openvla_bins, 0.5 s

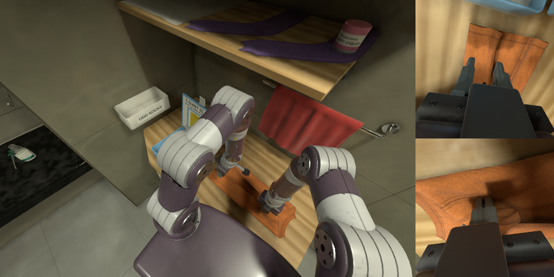R 267 330 794, 0 62 79, -75 -52 41, 4. L 72 165 838, -12 51 85, 66 -60 45, 35. Base. Head 35 52. Camera 1702, 0 -61 -79

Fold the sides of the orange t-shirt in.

126 127 118 128 128 128 7 128 128 128 128 128 128 94 128 128 128 128 128
